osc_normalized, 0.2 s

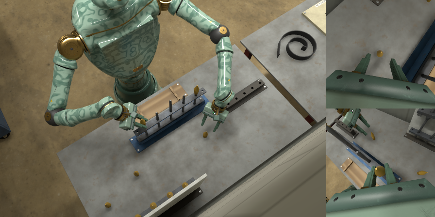R 457 -144 221, 41 49 -77, 76 -65 -1, 24. L 606 129 85, 22 -45 -87, -90 -44 0, 56. Base. Camera 868 -253 1394, -33 17 -93, 55 83 -4

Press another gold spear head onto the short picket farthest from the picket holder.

[0.002, -0.002, -0.082, 0.000, 0.000, 0.000, 1.00, 0.000, 0.000, 0.000, 0.000, 0.000, 0.000, -0.01, 0.000, 0.000, 0.000]
